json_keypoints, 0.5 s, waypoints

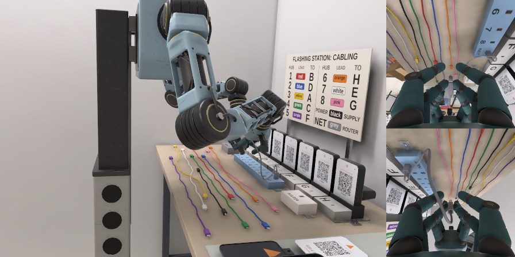R 333 -33 156, 1 70 -72, -100 1 0, 24, tips 19 -19 131, 19 21 131, -19 21 131, -19 -19 131. L 333 25 148, 0 -42 -91, 100 0 0, 18, tips 19 17 131, 19 -17 131, -19 -11 130, -19 12 130. Base. Camera -70 -1040 407, 20 96 -18, 98 -20 3
{"right": {"points": [332.2, -116.2, 242.0, 354.9, -32.8, 155.9, 310.9, -32.5, 155.8], "thumb": [18.6, -19.4, 131.3], "index": [18.6, 20.8, 130.9], "middle": [-18.6, 20.6, 131.1], "ring": [-18.6, -19.3, 131.3]}, "left": {"points": [333.7, 75.4, 256.3, 352.1, 24.6, 147.5, 314.1, 24.6, 147.6], "thumb": [18.7, 17.0, 131.0], "index": [18.6, -17.2, 131.1], "middle": [-18.6, -11.2, 130.2], "ring": [-18.6, 11.7, 130.1]}, "base": [0.0, 0.0, 0.000]}

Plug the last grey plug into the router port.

{"right": {"points": [331.5, -111.8, 237.1, 345.2, -28.4, 151.0, 320.0, -28.2, 150.9], "thumb": [18.6, -8.6, 131.3], "index": [18.6, 11.5, 130.9], "middle": [-18.6, 11.4, 131.1], "ring": [-18.6, -8.2, 131.3]}, "left": {"points": [333.8, 75.3, 256.3, 352.4, 24.4, 147.5, 314.2, 24.4, 147.6], "thumb": [18.7, 17.2, 131.0], "index": [18.6, -17.4, 130.8], "middle": [-18.6, 3.6, 123.4], "ring": [-18.6, -3.0, 123.3]}, "base": [-0.1, 0.0, 0.000]}
